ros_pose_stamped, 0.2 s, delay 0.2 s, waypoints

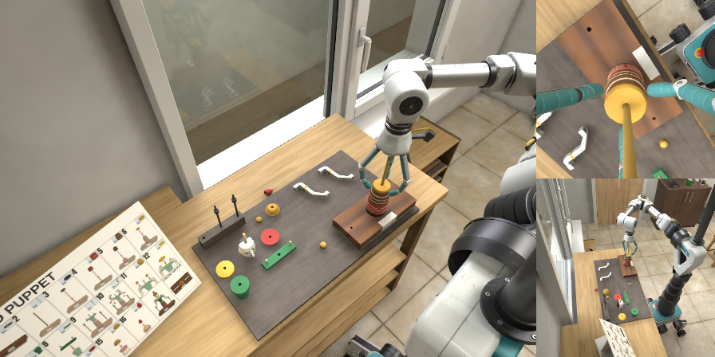R 351 -282 169, -1 2 -100, -33 94 2, 55, tips 0 -34 199, 29 17 199, -29 17 199. Base. Camera 67 329 950, 51 -40 -76, -68 -73 -7
pose: {position: {x: 0.3505, y: -0.2819, z: 0.1688}, orientation: {x: 0.169, y: -0.986, z: -0.010, w: 0.002}}
gripper: {position: 0.0546}
thumb: {thumb_x: 0.0000, thumb_y: -0.0338, thumb_z: 0.1991}
index: {index_x: 0.0293, index_y: 0.0167, index_z: 0.1993}
middle: {middle_x: -0.0290, middle_y: 0.0168, middle_z: 0.1990}
base: {forward: 0.0000, left: 0.0000, turn_left: 0.000}

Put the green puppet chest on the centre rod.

pose: {position: {x: 0.3510, y: -0.2793, z: 0.2492}, orientation: {x: 0.169, y: -0.986, z: -0.012, w: 0.004}}
gripper: {position: 0.0549}
index: {index_x: 0.0295, index_y: 0.0167, index_z: 0.1992}
middle: {middle_x: -0.0294, middle_y: 0.0169, middle_z: 0.1991}
base: {forward: 0.0000, left: 0.0001, turn_left: 0.000}
